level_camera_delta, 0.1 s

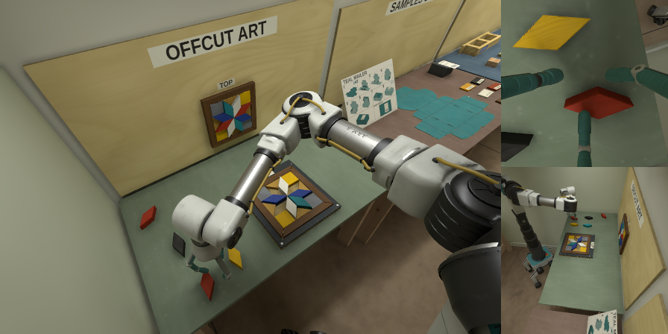R -136 721 265, 1 100 0, -28 0 -96, 53, tips 0 -33 199, 28 16 200, -29 16 199. Base. Camera 788, -4 73 68, 100 5 0

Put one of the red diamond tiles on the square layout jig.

R468506472500497501501t500500500i500500500m500500500 B500500500
